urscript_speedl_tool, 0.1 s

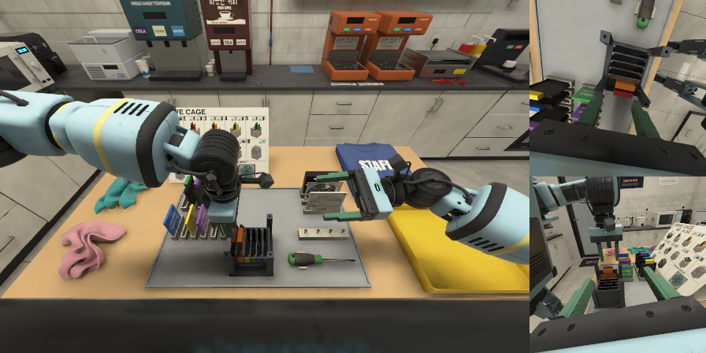R 140 341 264, -99 17 2, 0 -17 99, 88. L -81 404 234, -1 100 1, -1 1 -100, 50. Base. Head 0 46. Camera 587, 0 72 69, 100 0 0

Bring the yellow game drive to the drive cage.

speedl(in_tool([0.000, 0.000, 0.000, 0.00, 0.00, 0.00]), a=5) # right
rq_move(52) # right
speedl(in_tool([-0.200, -0.094, 0.018, 0.00, 0.00, 0.00]), a=5) # left
rq_move(56) # left
set_base([0.000, 0.000, 0.00])
set_head([0.00, 0.00])
